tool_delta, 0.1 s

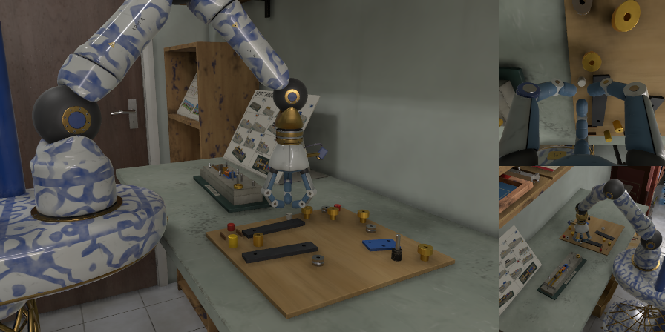R 85 310 865, 0 100 1, -7 1 -100, 20, tips 0 -18 132, 16 9 133, -15 9 133. Base. Camera 351, 0 24 97, 100 1 0

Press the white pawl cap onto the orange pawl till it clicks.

R500500501500500500499t500500500i500500500m500500500
